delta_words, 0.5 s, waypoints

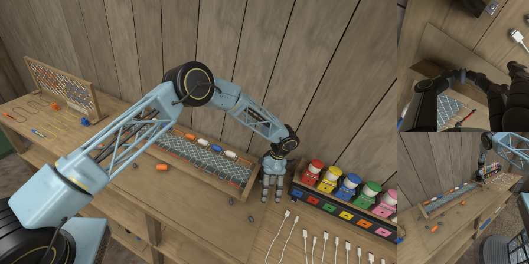R 375 806 626, 0 100 3, 0 3 -100, 13, tips 0 -19 175, 30 104 172, 0 17 178, -30 105 172. Base. Camera 878, 5 65 76, 100 -7 0

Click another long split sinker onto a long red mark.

R left 93 up 51 near 20 cw 19 close 12t500508497i500491504m500487495r500490504 B500500500
